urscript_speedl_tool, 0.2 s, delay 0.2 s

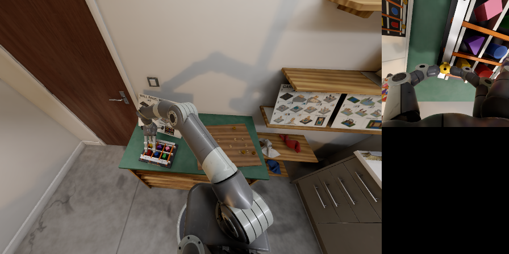R -293 871 545, 0 100 -6, -4 -6 -100, 20, tips 0 -23 158, 30 126 156, 0 20 159, -30 124 158. Base. Camera 1791, 0 79 61, 100 0 0

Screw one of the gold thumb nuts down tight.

speedl(in_tool([-0.002, -0.001, 0.000, -0.01, -0.11, 1.85]), a=5)
rq_move(246)
set_thumb([0.000, 0.000, 0.000])
set_index([0.000, 0.000, 0.000])
set_middle([0.000, 0.000, 0.000])
set_ring([0.000, 0.000, 0.000])
set_base([0.000, 0.000, 0.00])
